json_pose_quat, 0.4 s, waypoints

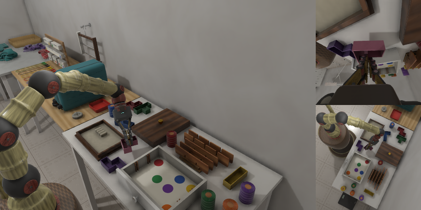R 514 -62 96, -31 -60 -74, 89 -46 0, 1. Base. Camera -39 -839 880, 60 60 -52, 68 -73 -6
{"arm": {"position": [0.514, -0.062, 0.096], "rotation": [0.188, 0.797, 0.485, -0.307], "gripper": 0.001}, "base": [0.000, 0.000, 0.000]}

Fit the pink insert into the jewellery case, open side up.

{"arm": {"position": [0.513, -0.033, 0.095], "rotation": [0.111, 0.889, 0.282, -0.344], "gripper": 0.000}}
